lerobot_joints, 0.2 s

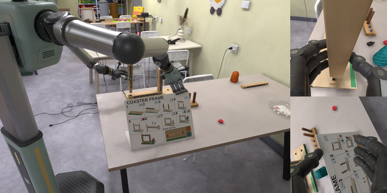R joints 108 97 -121 112 -46 -30 -113, 504 -586 1111, 56 -27 -79, -78 -51 -37, 58, tips 0 -39 145, 23 37 146, 0 37 147, -23 37 147. L joints 71 10 -136 64 24 -22 -167, 707 -55 952, 72 -55 -42, -60 -80 0, 31, tips 0 25 144, 23 -24 146, 0 -24 147, -23 -24 146. Torso joints 926. Base. Camera -414 -974 1594, 72 49 -49, 57 -82 1
{"right_j1.pos": 107.6, "right_j2.pos": 97.1, "right_j3.pos": -120.6, "right_j4.pos": 111.7, "right_j5.pos": -45.6, "right_j6.pos": -29.8, "right_j7.pos": -113.2, "right_grip.pos": 46, "right_thumb_x.pos": 0.0, "right_thumb_y.pos": -38.7, "right_thumb_z.pos": 144.9, "right_index_x.pos": 23.0, "right_index_y.pos": 36.7, "right_index_z.pos": 146.4, "right_middle_x.pos": 0.0, "right_middle_y.pos": 36.7, "right_middle_z.pos": 146.6, "right_ring_x.pos": -23.0, "right_ring_y.pos": 36.5, "right_ring_z.pos": 146.5, "left_j1.pos": 71.0, "left_j2.pos": 9.9, "left_j3.pos": -135.8, "left_j4.pos": 63.7, "left_j5.pos": 24.2, "left_j6.pos": -22.3, "left_j7.pos": -167.0, "left_grip.pos": 24, "left_thumb_x.pos": 0.0, "left_thumb_y.pos": 24.5, "left_thumb_z.pos": 144.5, "left_index_x.pos": 23.0, "left_index_y.pos": -23.6, "left_index_z.pos": 146.4, "left_middle_x.pos": 0.0, "left_middle_y.pos": -23.7, "left_middle_z.pos": 146.5, "left_ring_x.pos": -23.0, "left_ring_y.pos": -23.8, "left_ring_z.pos": 146.5, "t1.pos": 925.7, "forward.pos": 0.0, "left.pos": 0.0, "turn_left.pos": 0.0}

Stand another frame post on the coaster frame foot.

{"right_j1.pos": 107.6, "right_j2.pos": 97.1, "right_j3.pos": -120.6, "right_j4.pos": 111.8, "right_j5.pos": -45.6, "right_j6.pos": -29.8, "right_j7.pos": -113.3, "right_grip.pos": 46, "right_thumb_x.pos": 0.0, "right_thumb_y.pos": -38.7, "right_thumb_z.pos": 145.0, "right_index_x.pos": 23.0, "right_index_y.pos": 37.3, "right_index_z.pos": 146.4, "right_middle_x.pos": 0.0, "right_middle_y.pos": 36.1, "right_middle_z.pos": 146.7, "right_ring_x.pos": -23.0, "right_ring_y.pos": 36.0, "right_ring_z.pos": 146.6, "left_j1.pos": 68.8, "left_j2.pos": 8.9, "left_j3.pos": -136.0, "left_j4.pos": 60.7, "left_j5.pos": 25.4, "left_j6.pos": -21.9, "left_j7.pos": -167.1, "left_grip.pos": 12, "left_thumb_x.pos": 0.0, "left_thumb_y.pos": 6.2, "left_thumb_z.pos": 138.3, "left_index_x.pos": 23.0, "left_index_y.pos": -11.9, "left_index_z.pos": 142.5, "left_middle_x.pos": 0.0, "left_middle_y.pos": -12.9, "left_middle_z.pos": 143.5, "left_ring_x.pos": -23.0, "left_ring_y.pos": -13.0, "left_ring_z.pos": 143.5, "t1.pos": 925.9, "forward.pos": 0.1, "left.pos": 0.1, "turn_left.pos": 0.0}
